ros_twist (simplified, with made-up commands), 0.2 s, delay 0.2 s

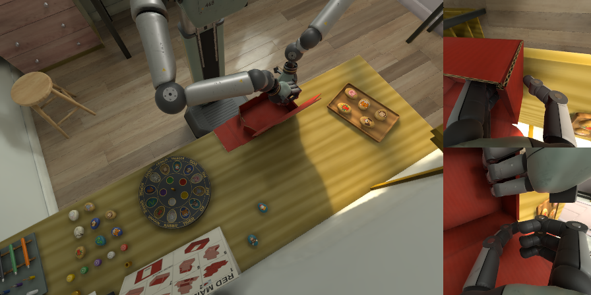R 478 135 122, 18 59 -78, -10 80 59, 0, tips 0 -1 145, 23 11 108, 0 11 108, -23 11 109. L 419 168 27, 32 -21 -92, 9 98 -20, 20, tips 0 20 145, 23 -17 146, 0 -18 147, -23 -18 147. Base. Camera 804 -358 976, -31 13 -94, 49 87 -4

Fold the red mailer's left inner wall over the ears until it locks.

right_twist: {linear: {x: -0.008, y: -0.036, z: 0.001}, angular: {x: -0.02, y: -0.02, z: 0.07}}
right_gripper: {position: 0.000}
right_thumb: {thumb_x: 0.000, thumb_y: 0.000, thumb_z: 0.000}
right_index: {index_x: 0.000, index_y: 0.000, index_z: 0.000}
right_middle: {middle_x: 0.000, middle_y: 0.000, middle_z: 0.000}
right_ring: {ring_x: 0.000, ring_y: 0.000, ring_z: 0.000}
left_twist: {linear: {x: 0.001, y: 0.000, z: -0.007}, angular: {x: 0.09, y: 0.15, z: 0.04}}
left_gripper: {position: 0.020}
left_thumb: {thumb_x: 0.000, thumb_y: 0.000, thumb_z: 0.000}
left_index: {index_x: 0.000, index_y: 0.000, index_z: 0.000}
left_middle: {middle_x: 0.000, middle_y: 0.000, middle_z: 0.000}
left_ring: {ring_x: 0.000, ring_y: 0.000, ring_z: 0.000}
cmd_vel: {linear: {x: 0.000, y: 0.000}, angular: {z: 0.00}}
